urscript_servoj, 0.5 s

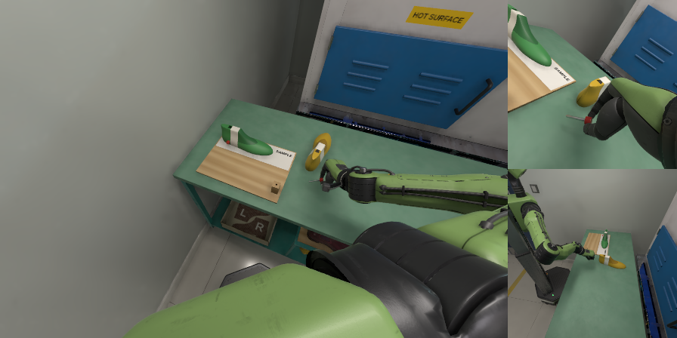R joints -45 83 128 -51 102, 373 -379 78, 15 2 -99, 91 -39 13, 4, tips 15 31 124, 16 57 126, 7 44 66, -10 42 59. Torso joints 712. Base. Camera 117 -23 665, 53 -18 -83, -31 -95 0
servoj([-0.7934, 1.4495, 2.2392, -0.8908, 1.7858])
rq_move(244)
set_thumb([0.015, 0.031, 0.124])
set_index([0.016, 0.057, 0.126])
set_middle([0.007, 0.044, 0.066])
set_ring([-0.010, 0.042, 0.059])
set_torso([0.712])
set_base([0.000, 0.000, 0.0000])

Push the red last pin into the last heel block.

servoj([-0.7949, 1.4560, 2.2427, -0.8937, 1.7931])
rq_move(253)
set_thumb([0.016, 0.037, 0.123])
set_index([0.016, 0.051, 0.124])
set_torso([0.703])
set_base([0.000, 0.000, -0.0002])
